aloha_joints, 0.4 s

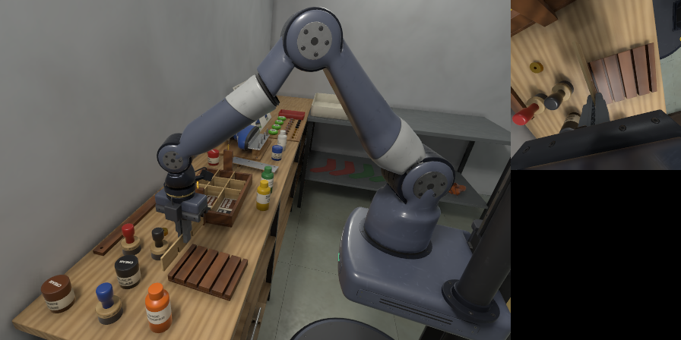R joints -21 51 76 0 52 109, 542 180 97, 0 0 -100, -100 -4 0, 3. Torso joints 544. Base. Camera 209 639 564, 29 -84 -45, -94 -35 5
[-0.358, 0.898, 1.329, -0.003, 0.915, 1.895, 0.03, 0.544, 0.000, 0.000, 0.000]

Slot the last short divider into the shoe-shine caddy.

[-0.333, 0.751, 1.276, -0.010, 1.122, 1.779, 0.00, 0.544, 0.000, 0.000, 0.000]
